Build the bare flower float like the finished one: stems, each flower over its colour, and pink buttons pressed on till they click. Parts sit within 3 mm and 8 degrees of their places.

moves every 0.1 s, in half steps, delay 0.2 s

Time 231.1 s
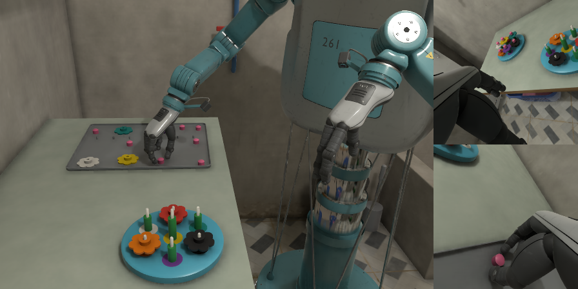C526 R463618473500600499427500432015t516526624i515568625m506544574e509556556 L552571386500600500569500572096t515512623i521394624m504394625e624561375

hold
Rt500504500i500496500
hold
Ri500496500
Rt499503500i500495500
Rt499503500i500495500
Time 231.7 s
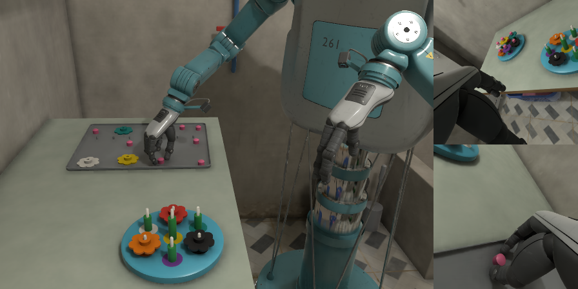C526 R463619473500600499427500432011t516528624i515565625m506544574e509556556 L552571386500600500569500572096t515512623i521394624m504394625e624561375

Ri500495500
Rt500503501i501494500
Rt501502500i501495499
Rt501507498i501491497m500500497
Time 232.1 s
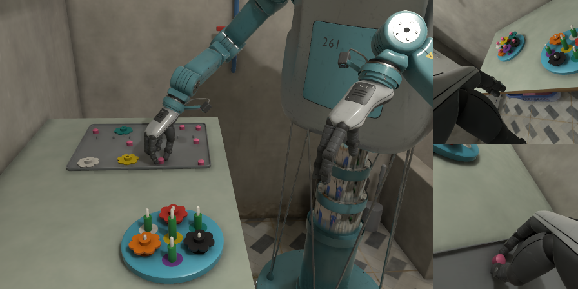C526 R463619473500600499427500432007t515531624i515562626m506544574e509556556 L552571386500600500569500572096t515512623i521394624m504394625e624561375

Rt501512496i502487495
R500496500m500500497
R501484496t501514496i502487496m500500497
R505468478500498500500m500500497
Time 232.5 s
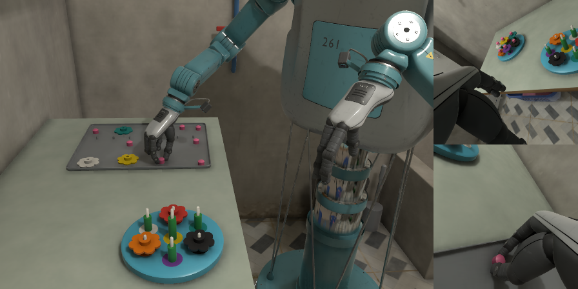C526 R463619473500600499427500432005t515531624i516559625m506544572e509556556 L552571386500600500569500572096t515512623i521394624m504394625e624561375

R511458451500494500500m500500497
R516458426500488500500
R522462406500484500500m500500497
R525466397500482500500
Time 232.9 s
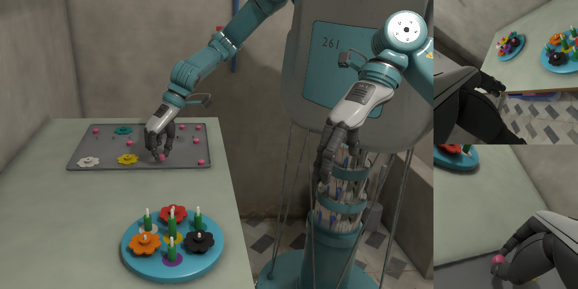C526 R464612466500600500429500430005t515532624i516559626m506544568e506558551 L552571386500600500569500572096t515512623i521394624m504394625e624561375

R524472392500480500500
R524478392500480500500m500500497
R524482392500482500500
R527486391500482500500
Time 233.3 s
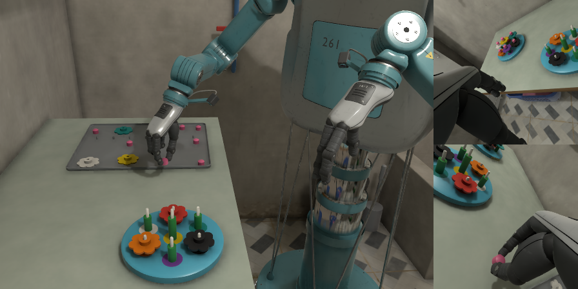C526 R469606447500600500438500422005t515532624i516559626m506544566e501563537 L552571386500600500569500572096t515512623i521394624m504394625e624561375

R527488391500482500500t502514496m500501498
R526494395500482500500
R522498402498484499500
R518504422498490499500
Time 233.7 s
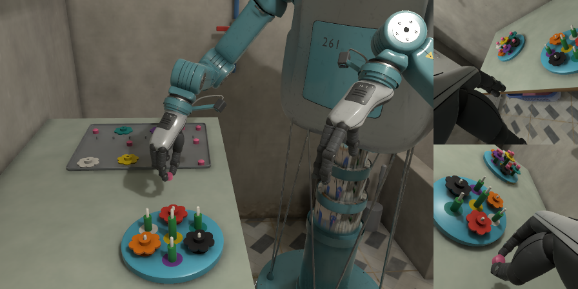C526 R475602421500600501450501413005t515532624i516559626m507545563e499567510 L552571386500600500569500572096t515512623i521394624m504394625e624561375

R512512447500494500500
R509512471
R504506489
hold
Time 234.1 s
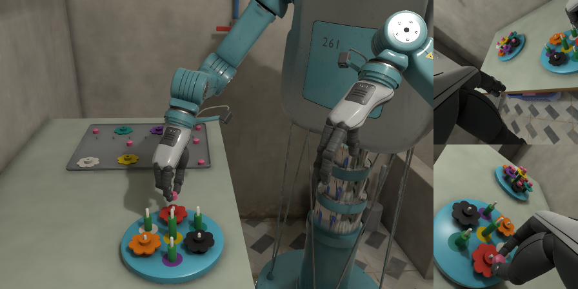C526 R478604407500600501457501410005t515532624i516559626m507545562e499567500 L552571386500600500569500572096t515512623i521394624m504394625e624561375

hold
hold
R499502498
R497504495
R497506495
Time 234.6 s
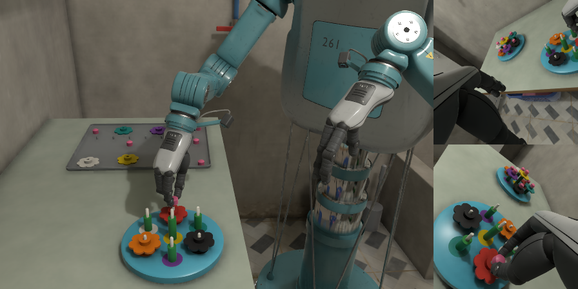C526 R479604406500600501457501410005t515532624i516559626m507545562e500567498 L552571386500600500569500572096t515512623i521394624m504394625e624561375

R499508498
R500508500
R500510500
R500510500
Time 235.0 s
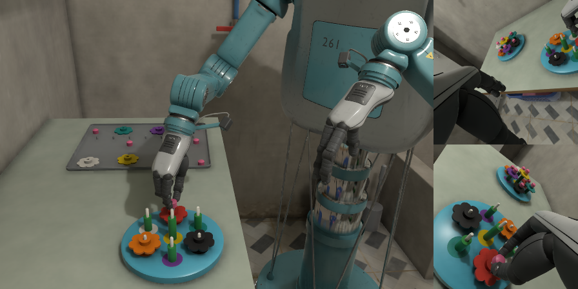C526 R478606405500600501457501410005t515532624i516559626m507545562e500567498 L552571386500600500569500572096t515512623i521394624m504394625e624561375

R500508500
R500506500
hold
hold
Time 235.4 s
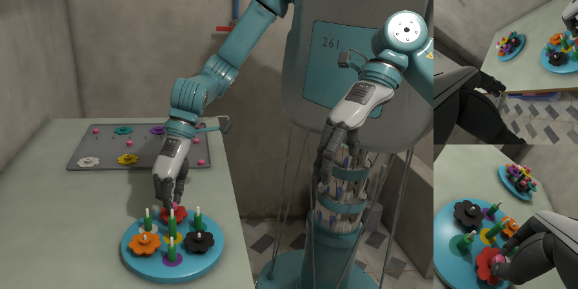C526 R478608405500600501457501410005t515532624i516559626m507545562e501567498 L552571386500600500569500572096t515512623i521394624m504394625e624561375

Rt501510497i502490497
Rt500503499i500497499
Rt500499500i500501500
Rt500499500i500501500
Rt500499500i500502500
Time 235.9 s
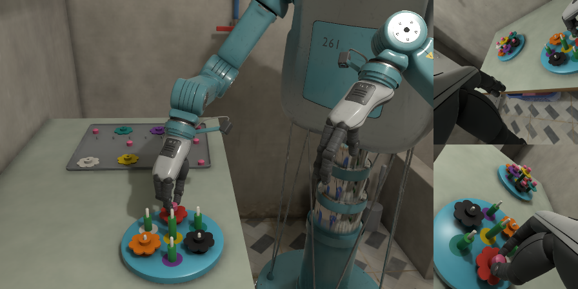C526 R478608405500600501457501410006t515531624i516559626m507545562e501567498 L552571386500600500569500572096t515512623i521394624m504394625e624561375

Rt500498500i499502500
Rt500494500i499507500m500500502
hold
Rt500498500m500499507
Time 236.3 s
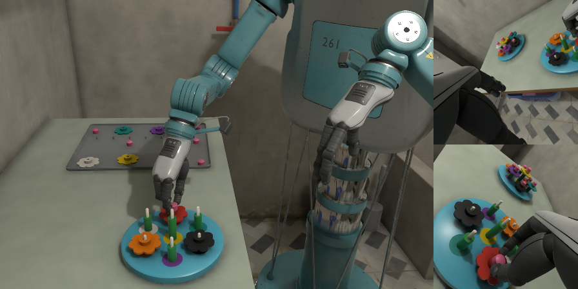C526 R478608405500600501457501410009t515529624i515562626m507545562e501567498 L552571386500600500569500572096t515512623i521394624m504394625e624561375

Rm500499508
R500498500
R500488500m500501503
R499478502m500500502
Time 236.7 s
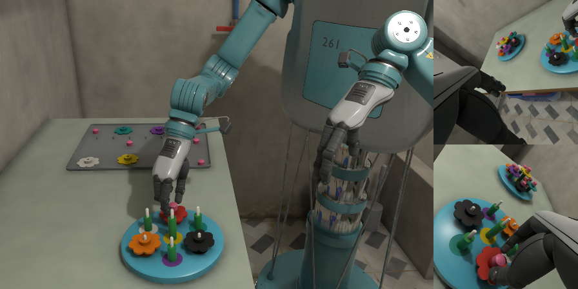C526 R478608405500600501457501410016t515525625i515568626m507544570e501567498 L552571386500600500569500572096t515512623i521394624m504394625e624561375

R502478507
R506482514
R509490524m499500502
R512496531
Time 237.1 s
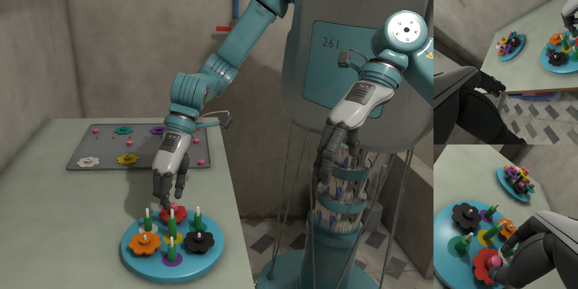C526 R479604406500600500457500410016t515525625i515568626m507544573e500567499 L552571386500600500569500572096t515512623i521394624m504394625e624561375

R508500521m500500501
hold
hold
hold
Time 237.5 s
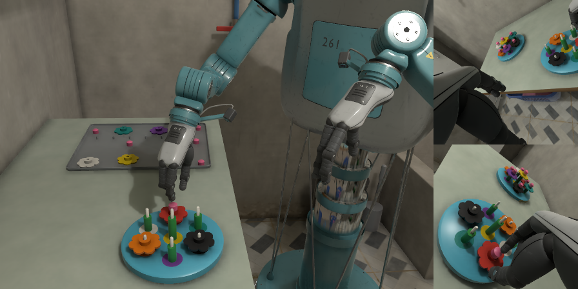C526 R480603411500600500457500410015t515525625i515568626m506544574e500568503 L552571386500600500569500572096t515512623i521394624m504394625e624561375

R500504500
R500508500
R502516501
R502522501
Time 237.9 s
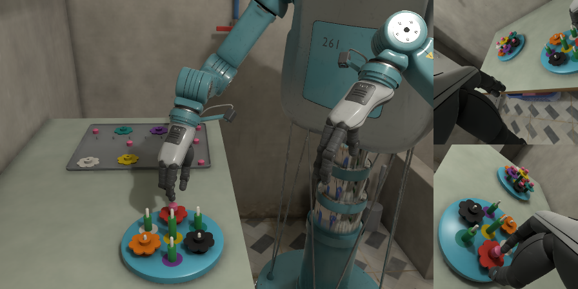C526 R480604411500600501457501410015t515525625i515568626m507544574e500568503 L552571386500600500569500572096t515512623i521394624m504394625e624561375

R503534503500500500500
R502544507i500501500
R503542509i500503500
R505538510i500505501
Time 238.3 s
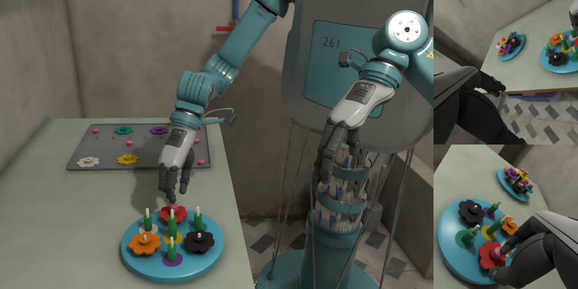C526 R480605410499600497457497410014t515525625i515564625m507544574e501568504 L552571386500600500569500572096t515512623i521394624m504394625e624561375

R504516507i500506502
R502492507
R501490502i500505502
hold
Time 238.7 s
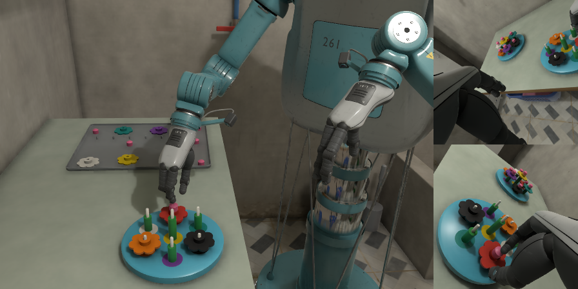C526 R480605410500600499457499410015t515525625i515568625m507544574e501568504 L552571386500600500569500572096t515512623i521394624m504394625e624561375

Ri500499500
R500498500
Ri500498499
hold
R495496509
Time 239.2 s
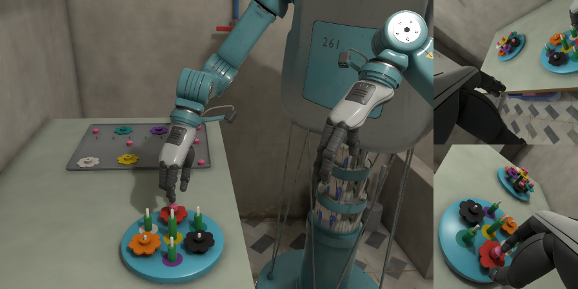C526 R481604410500600500457500410016t515525625i515569626m507544574e500568503 L552571386500600500569500572096t515512623i521394624m504394625e624561375

R487490523500502500500
R475488549500506500500
R462494576500510500500
R455498593500512500500
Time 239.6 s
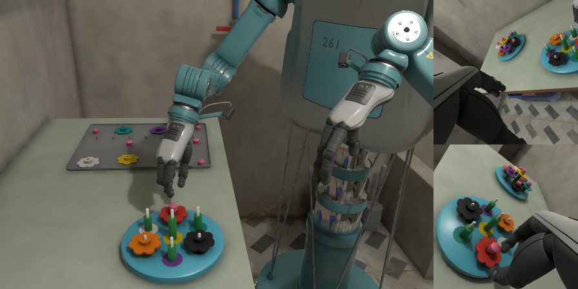C526 R478602416500600500455500411015t515526625i515568625m507544574e499567508 L552571386500600500569500572096t515512623i521394624m504394625e624561375

R451502598500514500500
R449504597500516500500
R449506597501516498500
R451508598501516498500e495464584
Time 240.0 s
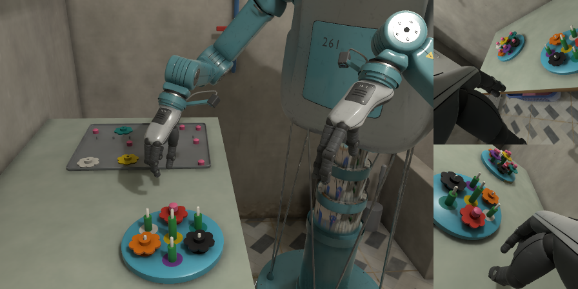C526 R469602433500600500448499415015t515525625i515568625m507544574e498565522 L552571386500600500569500572096t515512623i521394624m504394625e624561375

R451510600502516501500
R451510598502516501500
R449512597500516500500
R449514597500516500500
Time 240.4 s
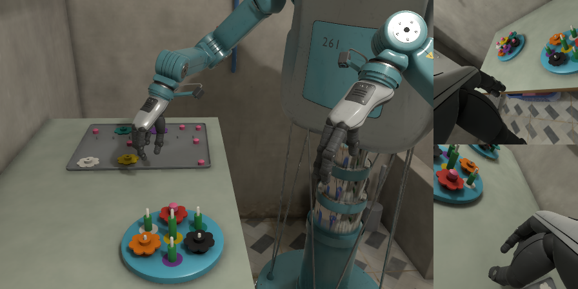C526 R457604457500600500437500423015t515525625i515568625m507544574e498556544 L552571386500600500569500572096t515512623i521394624m504394625e624561375

R451514598500516500500
R451516598500516500500
R451518598502514501500
R452518594502514501500
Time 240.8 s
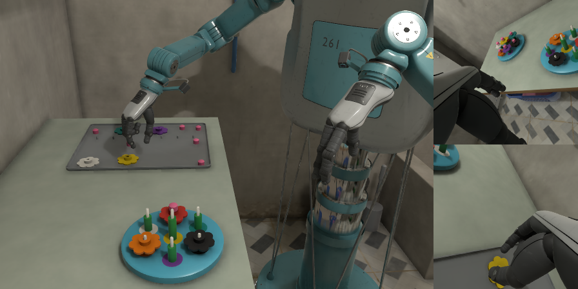C526 R446607478501600499428500431015t515525625i515568625m507544574e500547557 L552571386500600500569500572096t515512623i521394624m504394625e624561375

R455520585500512500500
R464522569500508500500
R477522547
R488516526
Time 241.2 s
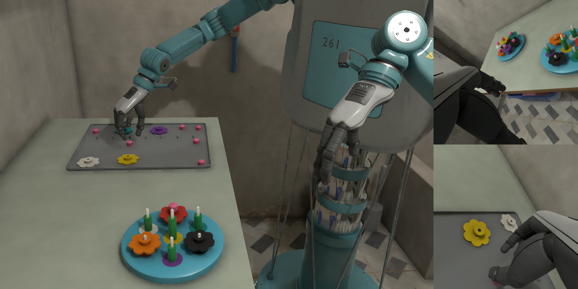C526 R437611496501600499423500437015t515525625i515568625m507544574e501540563 L552571386500600500569500572096t515512623i521394624m504394625e624561375

hold
hold
R500500500
hold
hold
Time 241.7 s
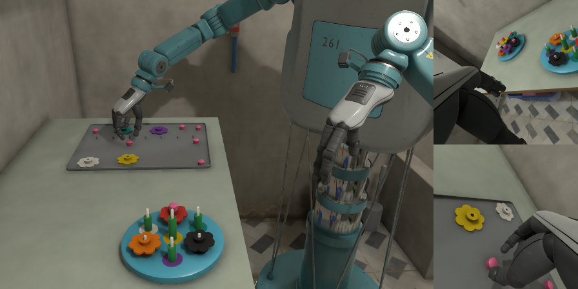C526 R436613499500600500422500437015t515525625i515568625m507544574e501540564 L552571386500600500569500572096t515512623i521394624m504394625e624561375

R500508500
R502518501
R502522501
R500522500
R500518500
R500512500
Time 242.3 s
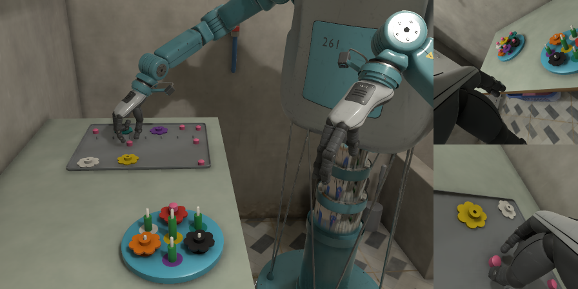C526 R436616499500600500422500437015t515525625i515568625m507544574e501541563 L552571386500600500569500572096t515512623i521394624m504394625e624561375

hold
hold
hold
Rt500505500i500496500
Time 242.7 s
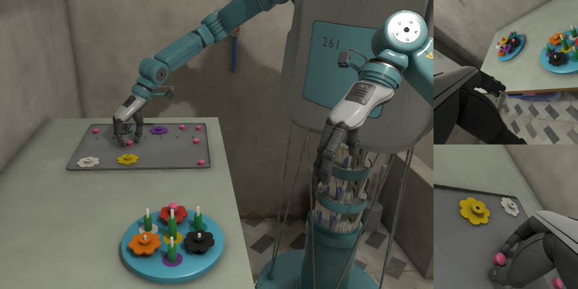C526 R436619499500600500422500437015t515525625i515568625m507544574e502543562 L552571386500600500569500572096t515512623i521394624m504394625e624561375

hold
Rt500505500i500496500
Rt500505500i500496500
Rt500505500i500496500
Rt500505500i500496500
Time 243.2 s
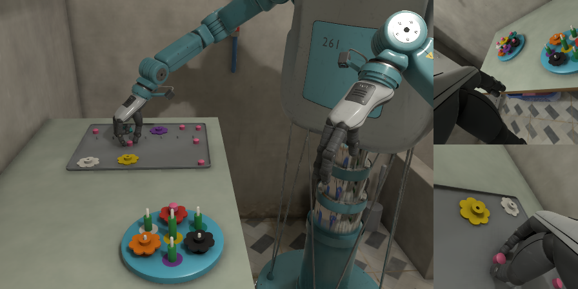C526 R436619499500600500422500437007t515531625i516564625m507544574e502543562 L552571386500600500569500572096t515512623i521394624m504394625e624561375

Rt500503499i500498499
Rt501507498i501493498m500500498
Rt501512496i502489496m500500497
Rt501512496i502488496m500500497
R501494496t501513496i502487496m500500497
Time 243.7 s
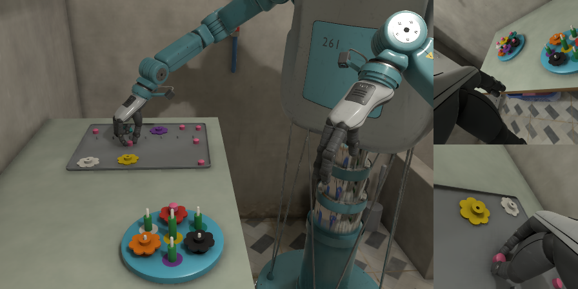C526 R436619499500600500422500437005t515533625i515562625m507544573e502543562 L552571386500600500569500572096t515512623i521394624m504394625e624561375

R502484492m500500497
R507476471500498500500m500500497
R517470438500496500500m500500497
R524468413500492500500
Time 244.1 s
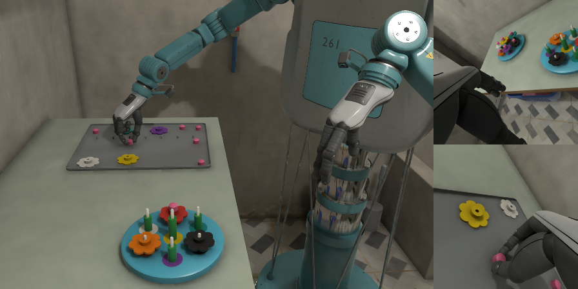C526 R436616498500600500422500437004t515534624i516561625m507544569e502542562 L552571386500600500569500572096t515512623i521394624m504394625e624561375

R527468399500488500500m500500497
R529470392500486500500
R529472390500486500500m500500497
R531476392500486500500
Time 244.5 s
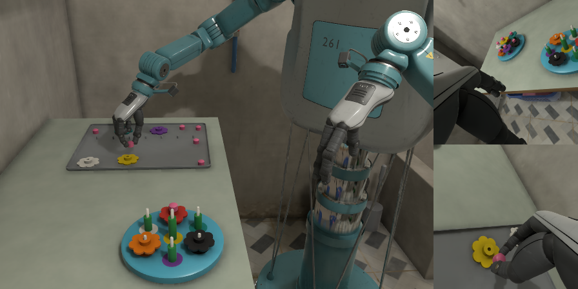C526 R442609476500600500428500431004t515534624i516561625m507544565e498549553 L552571386500600500569500572096t515512623i521394624m504394625e624561375

R531478392500486500500
R529478390498486499500m500501499
R529478390498486499500
R531482390500486500500
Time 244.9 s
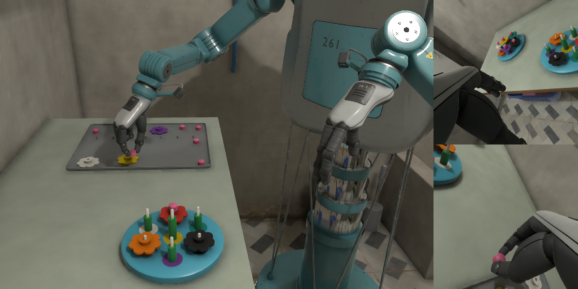C526 R448605456500600500434500425004t515534624i516561625m507544564e495555542 L552571386500600500569500572096t515512623i521394624m504394625e624561375

R531482390499486502500
R529484392499486502500
R529486392498486499500
R529488390498486499500
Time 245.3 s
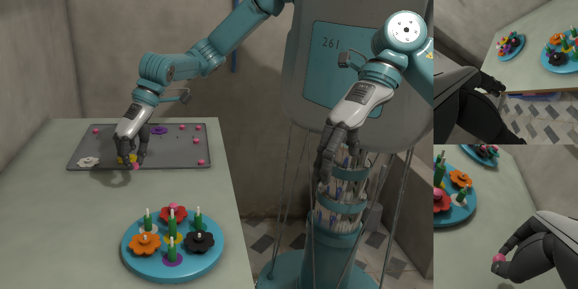C526 R454601432500600500442500418004t515534624i516561625m507545563e492560523 L552571386500600500569500572096t515512623i521394624m504394625e624561375

R532490388500486500500
R531494390500486500500
R531498390500488500500
R528506394499488502500
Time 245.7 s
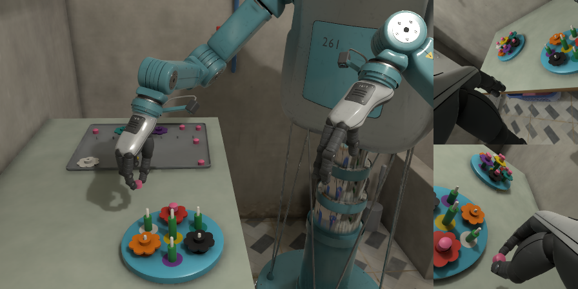C526 R461598409500600500451500413004t515534624i516561625m507545563e492561501 L552571386500600500569500572096t515512623i521394624m504394625e624561375

R526516401498490501500
R521524425
R513528456
R506524481
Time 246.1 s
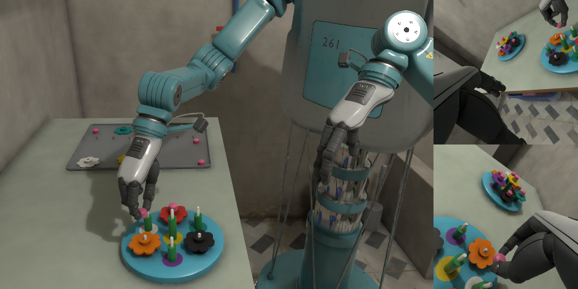C526 R467601387500600500458500409004t515534624i516561625m507545563e496556480 L552571386500600500569500572096t515512623i521394624m504394625e624561375

R500512494
R501504498
R500502500500500500500
hold
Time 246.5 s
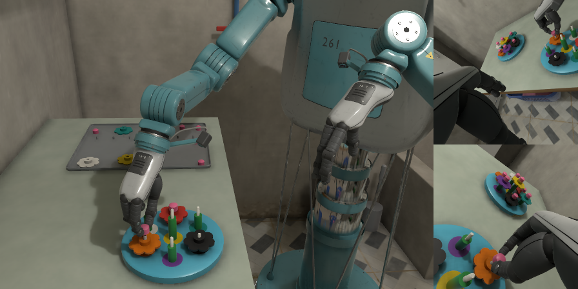C526 R468604383500600500458500409004t515534624i516561625m507545563e499555474 L552571386500600500569500572096t515512623i521394624m504394625e624561375

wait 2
R499502502
R499504502
R500506500
R500508500
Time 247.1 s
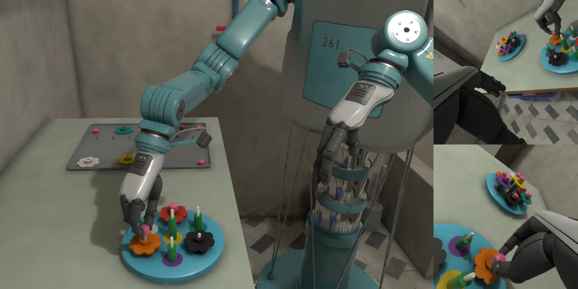C526 R468605383500600500458500409004t515534624i516561625m507545563e499555474 L552571386500600500569500572096t515512623i521394624m504394625e624561375

R500508500
R500508500
R500508500
R500508500
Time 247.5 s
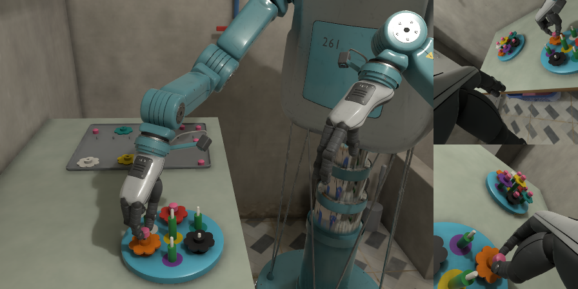C526 R468607383500600500458500409004t515534624i516561625m507545563e499555474 L552571386500600500569500572096t515512623i521394624m504394625e624561375

R500506500
hold
hold
hold
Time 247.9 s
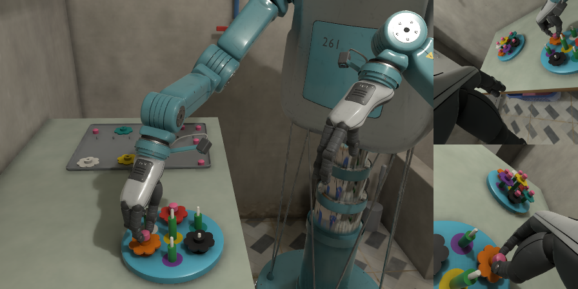C526 R468608383500600500458500409004t515534624i516561625m507545563e499555474 L552571386500600500569500572096t515512623i521394624m504394625e624561375

Rt501507498i501494498
Rt501500500i500499500
Rt500499500i500501500
Rt500498500i500501500
Rt500498500i500502500
Rt500497500i500503500
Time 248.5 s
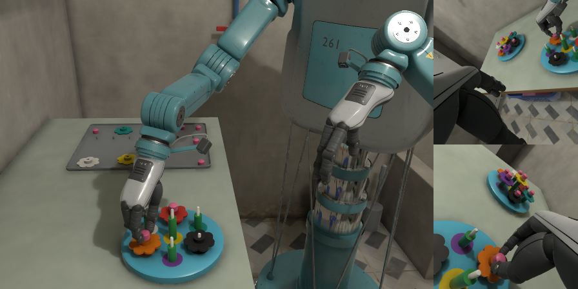C526 R468608383500600500458500409006t516532625i516563625m507545563e499555474 L552571386500600500569500572096t515512623i521394624m504394625e624561375

Rt500494500i500505500m500498503
Ri500503500m500498507
Rm500498508
Rm499500506
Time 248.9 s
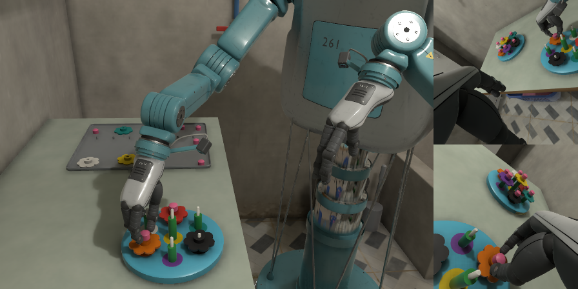C526 R468608383500600500458500409011t516529625i516566625m507545564e499555474 L552571386500600500569500572096t515512623i521394624m504394625e624561375

R500494500m499501504
R500484500m500500502
R501478502m500500502
R503480509
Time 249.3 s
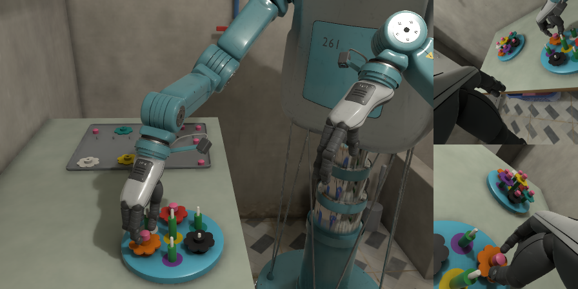C526 R468607383500600500458500409015t516526625i516568625m506543572e499555474 L552571386500600500569500572096t515512623i521394624m504394625e624561375

R507486519i499500500
R511494526
R509500524
R505500512
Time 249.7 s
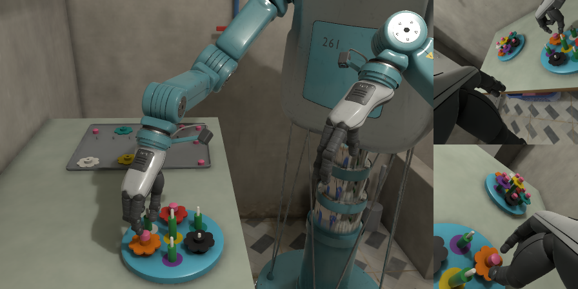C526 R469603386500600500458500409015t516525625i515568625m506543574e498557478 L552571386500600500569500572096t515512623i521394624m504394625e624561375

hold
hold
R500504500
R500508500
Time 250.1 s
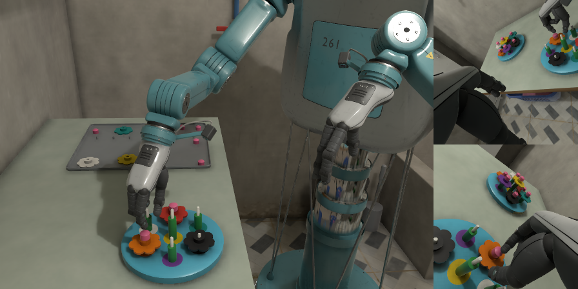C526 R470603388500600500458500409015t516525625i515568625m506543574e498558480 L552571386500600500569500572096t515512623i521394624m504394625e624561375

R499516502
R499524502
R501532504
R502542507
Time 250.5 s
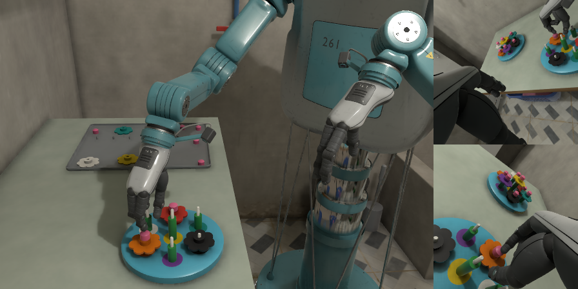C526 R470604388500600499458499409014t516525625i515567625m506543574e498559480 L552571386500600500569500572096t515512623i521394624m504394625e624561375

R501544509i500503501
R503536511
R503514511i500506502
R502492507i500506503
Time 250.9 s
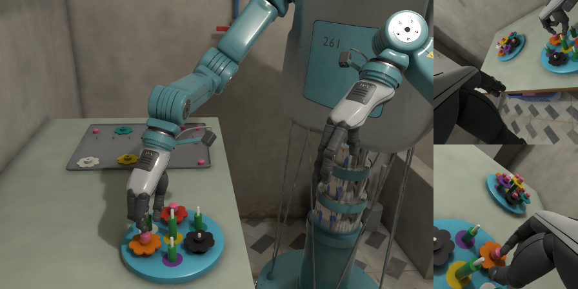C526 R469605387498600496458496409013t516525625i515564624m506543574e499559480 L552571386500600500569500572096t515512623i521394624m504394625e624561376

R499490504i500505502
R498492499
Ri500498499
hold
